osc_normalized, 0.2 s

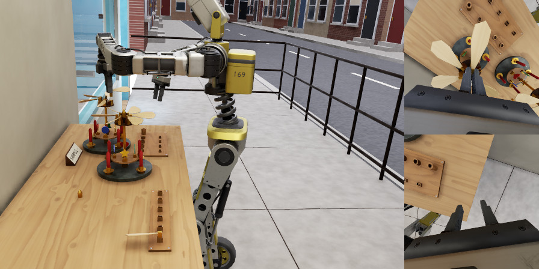R 359 -290 151, 15 14 -98, 69 -73 0, 40. L 485 65 258, -5 -4 -100, -69 72 0, 5. Base. Camera -89 1555 610, 10 -94 -33, -99 -13 5

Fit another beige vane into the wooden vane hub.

[0.000, 0.000, 0.000, 0.000, 0.000, 0.000, 0.27, 0.002, 0.000, -0.044, 0.000, 0.000, 0.000, 1.00, 0.000, 0.000, 0.000]
